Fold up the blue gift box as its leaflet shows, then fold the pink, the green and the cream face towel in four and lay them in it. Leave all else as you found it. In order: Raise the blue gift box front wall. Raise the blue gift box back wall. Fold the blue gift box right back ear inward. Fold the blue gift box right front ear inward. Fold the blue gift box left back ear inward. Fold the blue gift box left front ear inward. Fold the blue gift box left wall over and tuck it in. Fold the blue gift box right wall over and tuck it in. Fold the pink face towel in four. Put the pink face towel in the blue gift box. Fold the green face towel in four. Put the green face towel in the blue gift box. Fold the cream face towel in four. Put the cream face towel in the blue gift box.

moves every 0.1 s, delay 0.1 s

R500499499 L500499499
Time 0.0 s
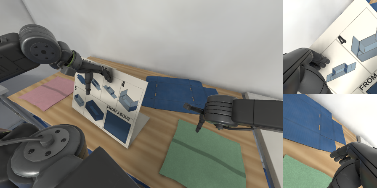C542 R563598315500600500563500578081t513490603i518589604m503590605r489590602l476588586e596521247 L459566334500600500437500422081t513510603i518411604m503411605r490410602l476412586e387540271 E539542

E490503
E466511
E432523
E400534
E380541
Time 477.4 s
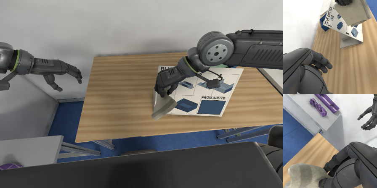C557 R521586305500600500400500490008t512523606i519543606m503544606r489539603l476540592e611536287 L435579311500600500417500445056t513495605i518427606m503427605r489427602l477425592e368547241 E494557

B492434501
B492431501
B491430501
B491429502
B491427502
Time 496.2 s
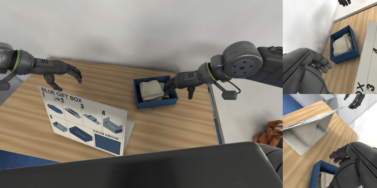C557 R535588306500600500402500522081t512493604i518586605m503585605r489586602l477584588e624545269 L435579311500600500417500444056t513495605i518427606m503427605r489427602l477425592e371547241 E494557

hold
hold
hold
hold
hold
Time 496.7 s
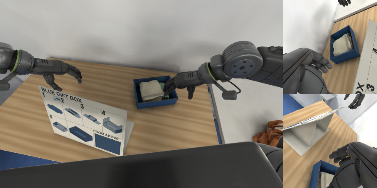C557 R535588306500600500402500522081t512493604i518586605m503585605r489586602l477584588e624545269 L435579311500600500417500444056t513495605i518427606m503427605r489427602l477425592e371547241 E494557

done
